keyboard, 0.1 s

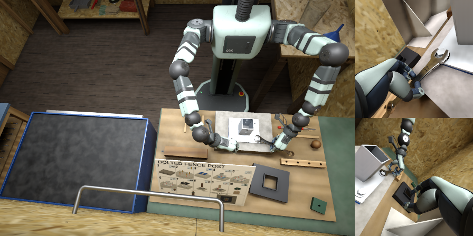R 172 946 236, 32 94 -9, 91 -34 -24, 15, tips 13 20 105, 13 59 106, 6 37 62, -8 34 56. L 394 1067 273, -20 98 4, 42 5 91, 8, tips 14 -23 90, 15 -49 92, 5 -37 62, -9 -34 56. Base. Camera 1136, -8 92 39, 100 9 0

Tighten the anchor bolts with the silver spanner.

R> x1 L> x8 middle 0 0 -1 ring 0 0 -1
